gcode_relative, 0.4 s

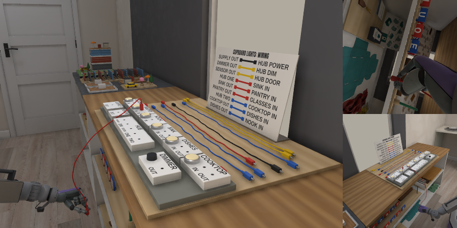R 643 276 469, 44 -74 -51, 87 50 3, 0, tips 15 39 122, 16 60 122, 7 32 71, -8 28 64, -17 31 57. Base. Camera 430 -766 1212, 51 81 -30, 85 -53 -1

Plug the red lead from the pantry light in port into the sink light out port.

G91 G1 X-0.2 Y-0.1 Z25.7
